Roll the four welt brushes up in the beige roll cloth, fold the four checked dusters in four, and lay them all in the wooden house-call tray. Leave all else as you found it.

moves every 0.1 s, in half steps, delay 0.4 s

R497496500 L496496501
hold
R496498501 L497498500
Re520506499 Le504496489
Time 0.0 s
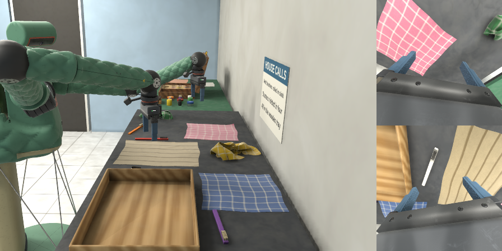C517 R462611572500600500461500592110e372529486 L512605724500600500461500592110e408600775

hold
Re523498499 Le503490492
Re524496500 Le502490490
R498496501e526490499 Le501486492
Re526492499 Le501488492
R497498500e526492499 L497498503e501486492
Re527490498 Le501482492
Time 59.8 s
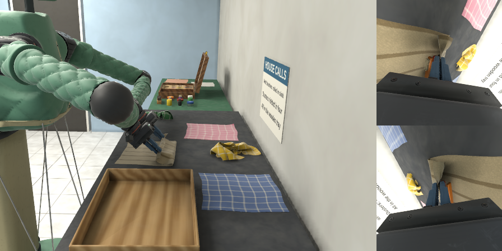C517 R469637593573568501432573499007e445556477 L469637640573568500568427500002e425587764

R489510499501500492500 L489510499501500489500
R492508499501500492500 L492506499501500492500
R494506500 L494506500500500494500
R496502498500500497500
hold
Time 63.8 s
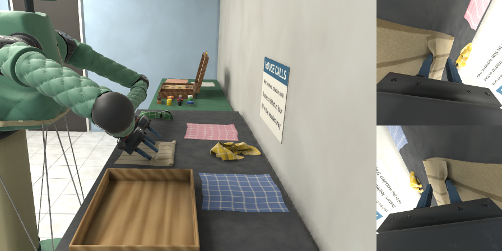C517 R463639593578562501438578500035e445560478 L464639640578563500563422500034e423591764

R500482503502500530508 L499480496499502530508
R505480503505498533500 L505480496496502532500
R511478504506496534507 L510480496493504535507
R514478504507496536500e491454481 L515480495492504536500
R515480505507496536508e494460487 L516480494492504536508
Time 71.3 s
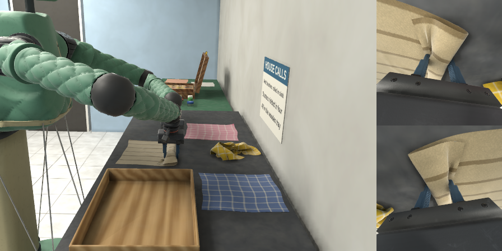C517 R482645600500598520400500500043e446548476 L481645633500598479600500500046e431583760

hold
hold
hold
hold
hold
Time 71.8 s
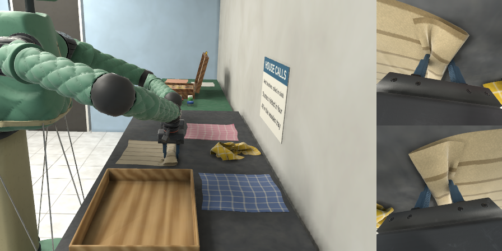C517 R482645600500598520400500500042e446548476 L481645633500598479600500500046e431583760

hold
hold
hold
hold
hold
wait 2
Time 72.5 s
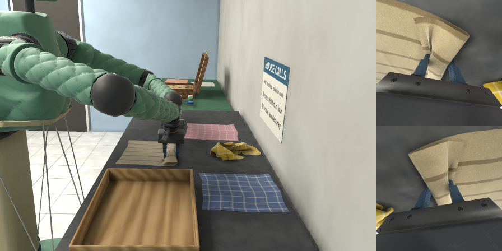C517 R482645600500598520400500500042e446548476 L481645633500598479600500500046e431583760

hold
hold
hold
hold
hold
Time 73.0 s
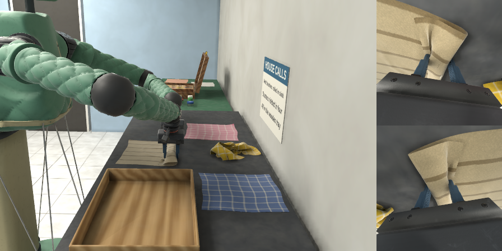C517 R482645600500598520400500500042e446548476 L481645633500598479600500500046e431583760

hold
hold
hold
hold
hold
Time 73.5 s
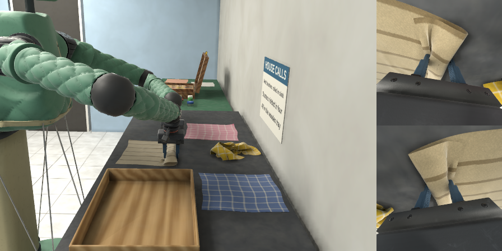C517 R482645600500598520400500500042e446548476 L481645633500598479600500500046e431583760

hold
hold
hold
hold
hold
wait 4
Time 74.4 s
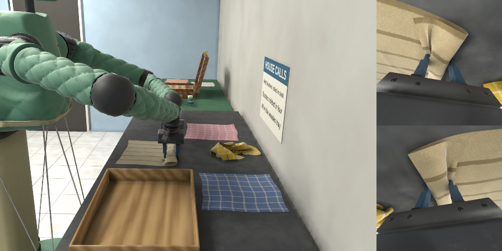C517 R482645600500598520400500500042e446548476 L481645633500598479600500500046e431583760

hold
hold
hold
hold
hold
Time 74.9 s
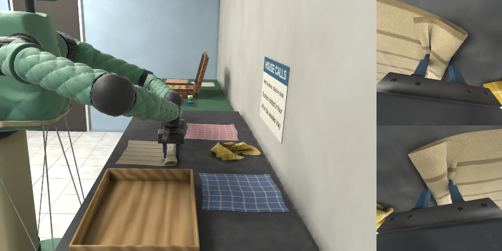C517 R482645600500598520400500500042e446548476 L481645633500598479600500500046e431583760

hold
hold
hold
hold
R497498500502500499514 L497498500500500500514
R497496500500500500506 L497496500500500500503
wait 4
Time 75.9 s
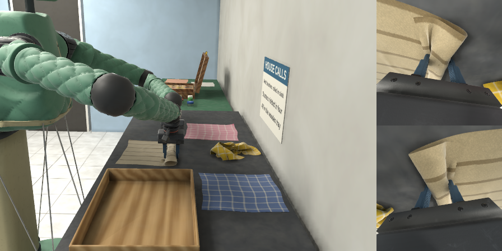C517 R482645600500598520400500500042e445548476 L481645633500598479600500500046e431583760

R497496500502500499512 L497496500500500500513
hold
R497492500500500500514 L497492500502500499515
R497484500 L496484501
R496474498 L496474501
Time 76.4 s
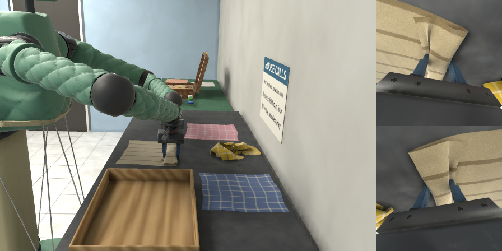C517 R482645600500598520400500500048e445548475 L481645633500598479600500500049e431583760

R495466497497500500500 L494466502503500500500e510482499
R492462497494500500504 L494462502
R492466497 L493464504503500500500
R489472496496500501494e507486508 L491472505506500500496
R479482494494500500500e505488506 L478484506506500500500
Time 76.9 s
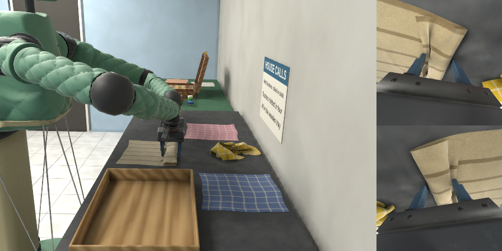C517 R481641600500598520400500500062e445545475 L481641633500598479600500500064e432581761

R462492493494500500487e503492503 L461492507506500500490
R437498491493500501500 L438498511507500499500
R417498490492500499494 L420498511508500501494
R403496489492500499500 L403498513508500501500
R397498489490500501494e499504498 L398498514510500499494
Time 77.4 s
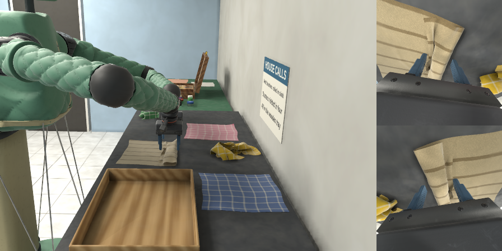C517 R478635598500599516400500500056e445541474 L477635634500599483600500500053e433577762

R397498489490500501500e503498503 L396498514511500501500
R404498490490498501493 L404498512510500502493
R421498492493498501500 L421498510507500502500
R437500494493500501500 L437500507506500500500e497502503
R456502496 L456502504506500500500
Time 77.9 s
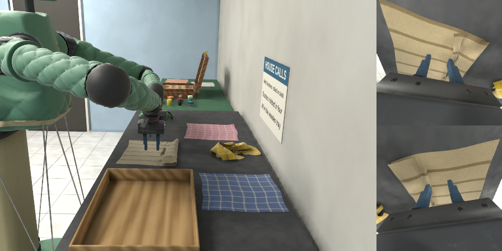C517 R455635596500600508400500500041e444540472 L455635638501600491600499500041e428579766

R469506498496500501500 L469506503
R476512497 L476510503503500500500
R476516497497500500503 L479514503503500500503
R480518496497500500500 L482518500503500500500
R485516498497500500500 L484518500503500500500
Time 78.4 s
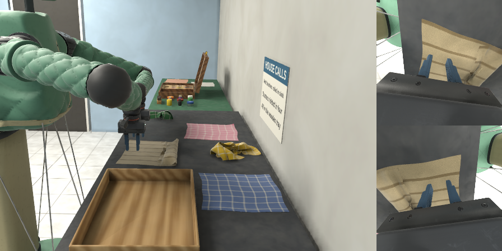C517 R439635594500600503400500500034e444542474 L439636640500600497600500500034e427580766

R490514498497500500496 L487514501503500500496
R492510499 L493510501
hold
R497500500 L497500500
hold
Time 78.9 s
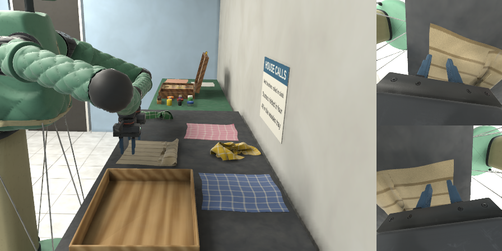C517 R434640593500600500400500499037e445546475 L434640641500600499600500500037e426583766

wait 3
R491506502 L495504504
R484512503 L492512509
R481516506 L492516512
R485516505e505510506 L494514511
R491514502e504508507 L497512505
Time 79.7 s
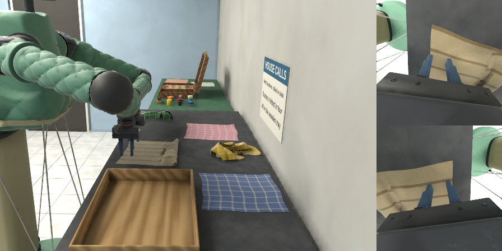C517 R434641593500600500400500499033e445547475 L434641641500600500600500500033e425583766

R494510500e501506502 L498510501
L499506498
R499502498 L497502500
L497502500
R499502498
